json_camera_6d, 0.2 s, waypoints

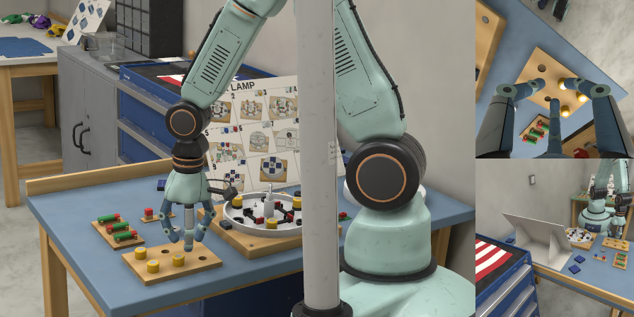R -100 160 1292, -4 94 34, -79 18 -59, 36, tips 0 -26 146, 23 13 146, -22 13 146. Base. Camera 655, 4 -94 -34
{"arm": {"position": [-0.100, 0.160, 1.292], "rotation": [0.610, 0.290, -0.737, -0.791, 0.177, -0.586], "gripper": 0.036, "thumb": [0.000, -0.026, 0.146], "index": [0.023, 0.013, 0.146], "middle": [-0.022, 0.013, 0.146]}, "base": [0.000, 0.000, 0.000]}

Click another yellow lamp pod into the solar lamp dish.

{"arm": {"position": [-0.112, 0.164, 1.285], "rotation": [0.551, 0.302, -0.778, -0.833, 0.156, -0.530], "gripper": 0.036, "thumb": [0.000, -0.026, 0.146], "index": [0.023, 0.013, 0.146], "middle": [-0.023, 0.013, 0.146]}, "base": [0.000, 0.000, 0.000]}
